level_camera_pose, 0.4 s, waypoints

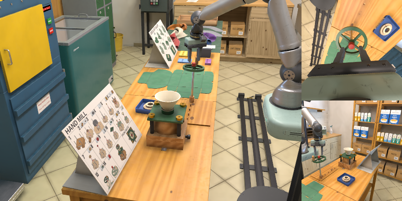R 223 581 1614, -5 100 7, -94 -2 -34, 45. Base. Camera 851, -1 46 89, 100 2 0
R556645653495600507406498466045 B500500500

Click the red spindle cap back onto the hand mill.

R556651653495600507406498465045
